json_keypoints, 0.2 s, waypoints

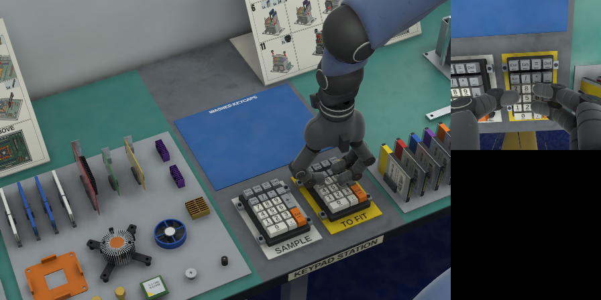R 625 -8 896, 0 0 -100, 0 -100 0, 19, tips 0 -21 159, 15 20 160, -15 19 160. Camera -237 438 1964, 67 -19 -72, -31 -95 -3
{"arm": {"points": [624.5, -8.3, 1016.1, 624.9, 11.1, 896.1, 625.0, -27.5, 896.1], "thumb": [0.0, -21.5, 158.7], "index": [15.2, 20.2, 160.1], "middle": [-15.2, 19.0, 159.6]}}

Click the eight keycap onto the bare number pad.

{"arm": {"points": [630.5, -20.4, 1010.6, 630.6, -7.5, 889.8, 630.7, -45.6, 891.7], "thumb": [0.0, -21.3, 158.6], "index": [15.2, 20.6, 160.2], "middle": [-15.2, 19.1, 159.5]}}
